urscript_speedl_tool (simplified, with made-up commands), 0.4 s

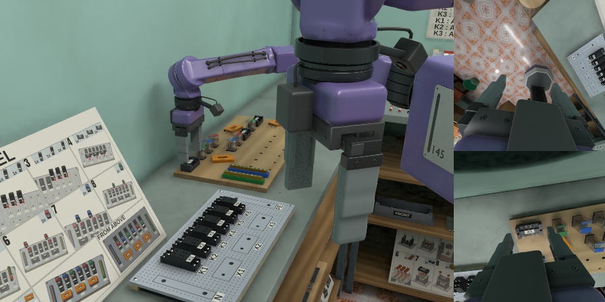R -96 489 1149, 0 100 0, 35 -1 94, 71. L 92 219 397, 0 100 0, -28 0 96, 94. Camera 549, 0 39 92, 100 -1 0

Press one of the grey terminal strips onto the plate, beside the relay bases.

right: speedl(in_tool([-0.001, 0.001, 0.059, 0.00, 0.00, 0.00]), a=5)
right: rq_move(61)
left: speedl(in_tool([0.000, 0.000, 0.000, 0.00, 0.00, 0.00]), a=5)
left: rq_move(0)
